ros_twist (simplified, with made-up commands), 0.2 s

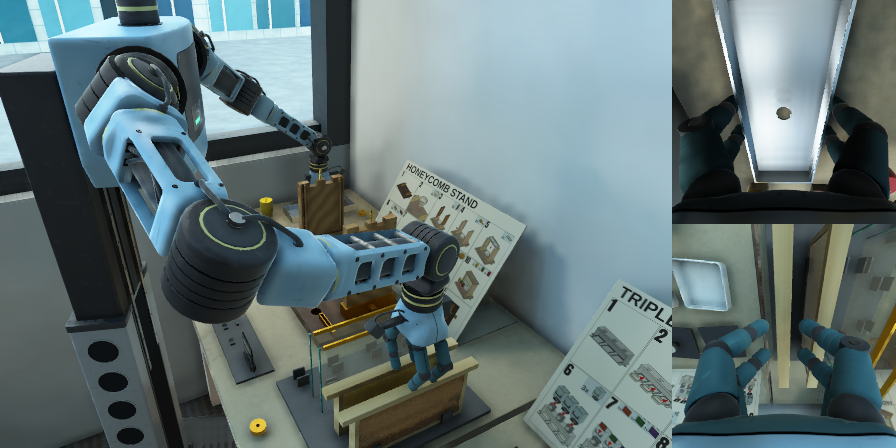R 445 -336 160, 0 0 -100, -32 95 0, 30, tips 19 -23 132, 19 24 131, -19 23 131, -19 -24 131. L 396 547 17, 0 0 -100, 28 -96 0, 84, tips 19 50 131, 19 -50 131, -19 -50 131, -19 50 132. Base. Camera 243 -854 717, 13 87 -48, 99 -15 0

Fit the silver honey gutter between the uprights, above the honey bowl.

right_twist: {linear: {x: 0.002, y: 0.001, z: -0.001}, angular: {x: 0.00, y: 0.00, z: 0.00}}
right_gripper: {position: 0.031}
right_thumb: {thumb_x: 0.000, thumb_y: 0.000, thumb_z: 0.000}
right_index: {index_x: 0.000, index_y: 0.000, index_z: 0.000}
right_middle: {middle_x: 0.000, middle_y: 0.000, middle_z: 0.000}
right_ring: {ring_x: 0.000, ring_y: 0.000, ring_z: 0.000}
left_twist: {linear: {x: 0.006, y: -0.005, z: 0.126}, angular: {x: 0.00, y: 0.00, z: 0.00}}
left_gripper: {position: 0.069}
left_thumb: {thumb_x: 0.000, thumb_y: 0.000, thumb_z: 0.000}
left_index: {index_x: 0.000, index_y: 0.000, index_z: 0.000}
left_middle: {middle_x: 0.000, middle_y: 0.000, middle_z: 0.000}
left_ring: {ring_x: 0.000, ring_y: 0.000, ring_z: 0.000}
cmd_vel: {linear: {x: 0.000, y: 0.000}, angular: {z: 0.00}}
